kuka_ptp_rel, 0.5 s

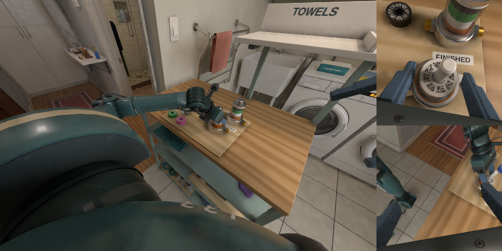R joints 78 34 -44 102 -58 90 -59, 381 -44 306, -26 74 -62, 77 55 34, 110. L joints 48 63 -51 123 -136 69 47, 510 251 77, 68 -11 -73, -15 -99 0, 63. Torso joints 353. Base. Camera 91 56 437, 55 49 -68, 67 -74 0

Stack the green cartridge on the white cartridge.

L: PTP_REL {A1 -0.93, A2 7.65, A3 3.23, A4 6.37, A5 2.76, A6 1.71, A7 4.67}
